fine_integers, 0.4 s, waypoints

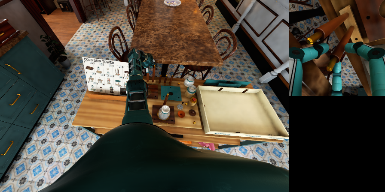R 727 -166 204, 29 -19 -94, -24 93 -26, 36, tips 0 -26 152, 23 13 152, -23 13 152. Base. Head -11 59. Camera 97 -13 824, 51 -10 -85, -19 -98 0
72728,-16591,20387,-4070,28322,-3334,3585,0,-2646,15215,2258,1304,15195,-2264,1307,15201,0,0,0,-1910,10236

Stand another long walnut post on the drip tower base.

72715,-16576,20432,-4064,28320,-3328,1327,0,-1375,15217,1217,701,15200,-1224,705,15205,6,0,2,-1910,10236
